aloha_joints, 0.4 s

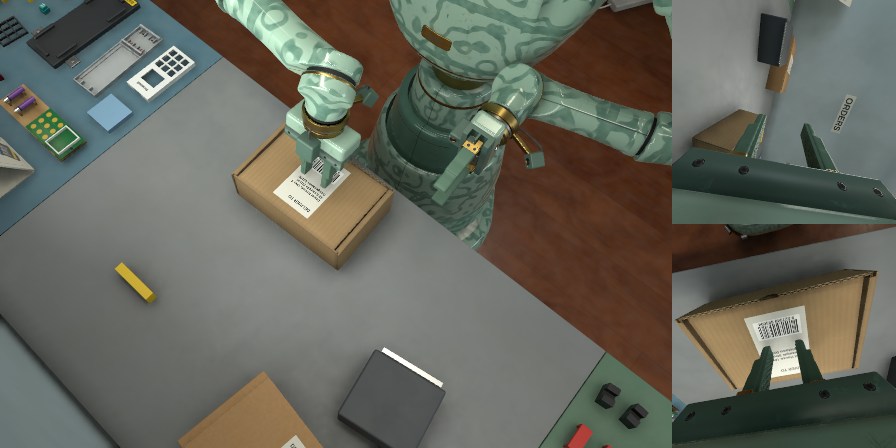R joints 72 15 -90 96 88 -102 113, 447 -13 97, 18 1 -98, -3 100 0, 32. L joints 9 46 -70 133 -35 -90 25, 366 175 150, 98 1 -18, 18 1 98, 50. Torso joints 356. Base. Camera 792 313 935, -32 -26 -91, -65 76 1
[0.156, 0.809, -1.220, 2.319, -0.619, -1.579, 0.442, 0.45, 1.263, 0.264, -1.570, 1.679, 1.536, -1.779, 1.966, 0.29, 0.356, 0.000, 0.000, 0.000]

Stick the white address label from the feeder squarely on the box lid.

[0.153, 0.811, -1.216, 2.316, -0.620, -1.580, 0.446, 0.45, 1.228, 0.280, -1.608, 1.751, 1.491, -1.780, 2.037, 0.29, 0.356, 0.000, 0.000, 0.000]
